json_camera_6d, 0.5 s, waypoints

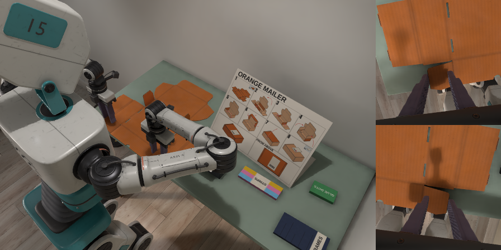R -117 115 1247, -4 63 78, 76 52 -38, 42. L -352 -34 1380, 5 68 73, 76 45 -47, 42. Base. Camera 1062, -1 -66 -76
{"right": {"position": [-0.117, 0.115, 1.247], "rotation": [0.647, -0.579, 0.496, 0.761, 0.522, -0.384], "gripper": 0.042}, "left": {"position": [-0.352, -0.034, 1.380], "rotation": [0.645, -0.581, 0.496, 0.762, 0.447, -0.468], "gripper": 0.042}, "base": [0.000, 0.000, 0.000]}

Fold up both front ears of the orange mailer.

{"right": {"position": [-0.110, 0.140, 1.266], "rotation": [0.647, -0.580, 0.495, 0.754, 0.583, -0.303], "gripper": 0.040}, "left": {"position": [-0.360, -0.019, 1.407], "rotation": [0.648, -0.580, 0.494, 0.751, 0.376, -0.542], "gripper": 0.050}, "base": [0.000, 0.000, 0.000]}
